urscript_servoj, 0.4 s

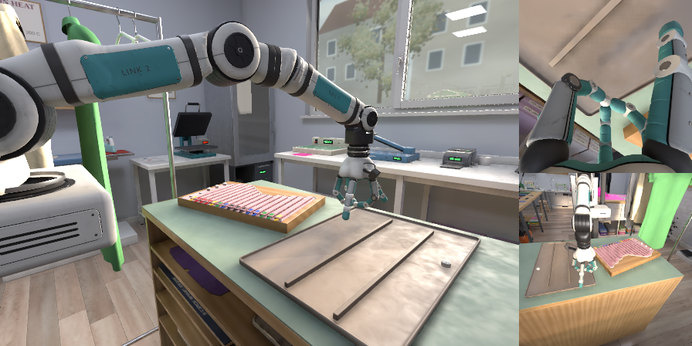R joints 9 67 46 0 67 -99, 780 -119 40, 0 0 -100, 1 100 0, 13, tips 0 -14 132, 102 -33 138, 9 12 132, -9 12 133, -104 -34 137. Torso joints 706. Base. Camera 108 -492 299, 62 75 -21, 77 -64 -2
servoj([0.1640, 1.1661, 0.8078, -0.0025, 1.1626, -1.7213])
rq_move(234)
set_thumb([0.000, -0.014, 0.132])
set_index([0.102, -0.033, 0.138])
set_middle([0.009, 0.012, 0.132])
set_ring([-0.009, 0.012, 0.133])
set_little([-0.104, -0.034, 0.137])
set_torso([0.706])
set_base([0.000, 0.000, 0.0000])

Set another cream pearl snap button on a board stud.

servoj([0.1025, 0.9989, 1.0594, -0.0047, 1.0755, -1.6881])
rq_move(255)
set_thumb([0.000, -0.013, 0.131])
set_index([0.100, -0.032, 0.140])
set_middle([0.007, 0.010, 0.131])
set_ring([-0.007, 0.011, 0.131])
set_little([-0.106, -0.034, 0.136])
